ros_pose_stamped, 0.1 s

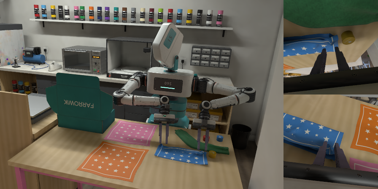R 490 50 51, 65 14 -74, 21 -98 0, 25. L 494 276 53, 67 4 -74, -6 100 0, 29. Base. Camera 1704 224 747, -92 -24 -32, -27 96 4
right_pose: {position: {x: 0.4902, y: 0.0497, z: 0.0509}, orientation: {x: -0.928, y: -0.100, z: -0.357, w: 0.040}}
right_gripper: {position: 0.0251}
left_pose: {position: {x: 0.4937, y: 0.2764, z: 0.0532}, orientation: {x: -0.028, y: 0.933, z: 0.010, w: 0.357}}
left_gripper: {position: 0.0289}
base: {forward: 0.0000, left: 0.0000, turn_left: 0.000}

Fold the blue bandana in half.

right_pose: {position: {x: 0.4901, y: 0.0497, z: 0.0509}, orientation: {x: -0.928, y: -0.100, z: -0.357, w: 0.039}}
right_gripper: {position: 0.0299}
left_pose: {position: {x: 0.4937, y: 0.2764, z: 0.0531}, orientation: {x: -0.028, y: 0.934, z: 0.011, w: 0.357}}
left_gripper: {position: 0.0301}
